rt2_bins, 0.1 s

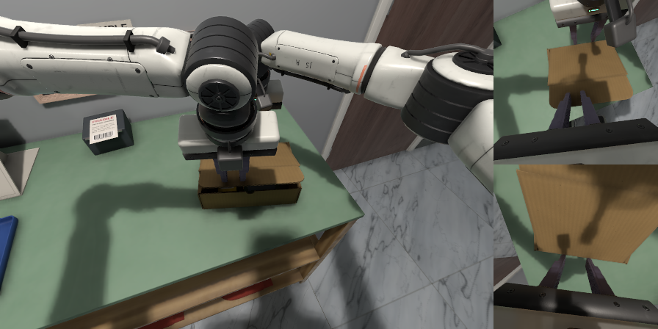R 600 -31 861, 13 0 -99, -4 100 0, 50. L 413 14 936, 27 1 -96, 4 -100 0, 24. Base. Head -2 50. Camera 147 -3 1282, 64 -2 -77, -4 -100 0

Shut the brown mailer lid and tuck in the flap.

0 128 128 123 128 128 128 155 124 128 113 127 135 128 208 128 128 128 128 128
